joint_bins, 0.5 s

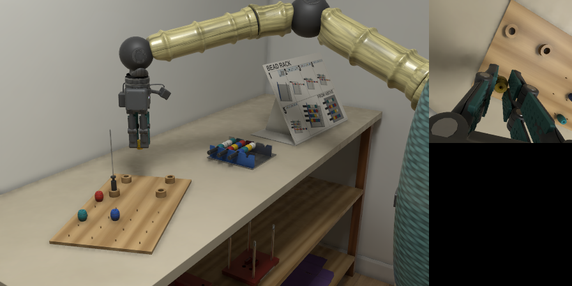R joints 115 19 61 77 -62 -77 19, 869 -25 132, 1 1 -100, -50 86 0, 18. Torso joints 558. Base. Camera 97 914 541, 47 -82 -33, -87 -50 1

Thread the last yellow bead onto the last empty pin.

134 107 145 98 137 103 65 0 127 128 128 128
